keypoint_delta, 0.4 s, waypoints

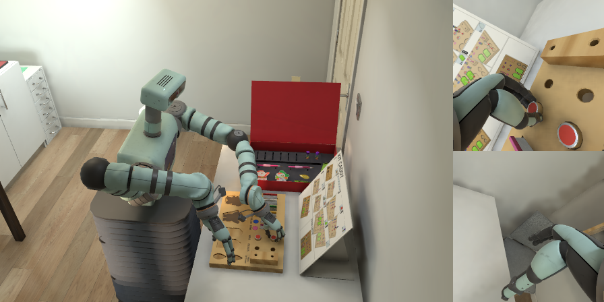R -50 967 829, 0 100 0, 53 0 -85, 81, tips 13 -10 103, 18 89 104, 3 90 105. L 131 1228 1105, 5 100 5, -85 1 52, 17, tips 13 -23 105, 18 -53 105, 3 -53 105. Base. Camera 1266, -2 59 81, 100 4 0

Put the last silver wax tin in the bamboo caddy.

R500500500 L500501500496499503504499498t500503500i500497500m500498500 B500500500
